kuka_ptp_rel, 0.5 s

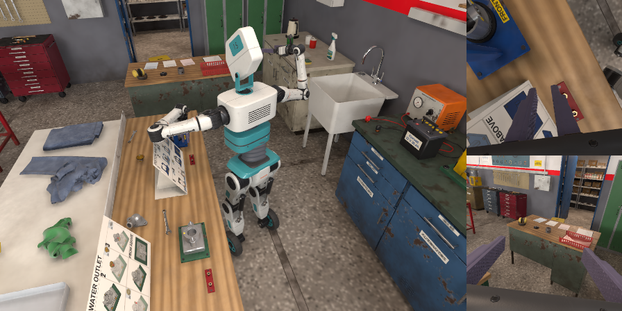R joints 9 67 66 118 -94 89 10, 390 -495 563, 98 8 -19, 7 -100 -6, 128. L joints 73 70 -81 129 -102 83 11, 367 271 118, 9 -5 -100, -73 -68 -3, 24. Torso joints 396. Base. Camera -1095 954 1235, 63 -46 -62, -61 -79 -2

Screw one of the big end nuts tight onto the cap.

L: PTP_REL {A1 -7.78, A2 0.06, A3 -5.68, A4 2.99, A5 -8.63, A6 -2.99, A7 -0.44}
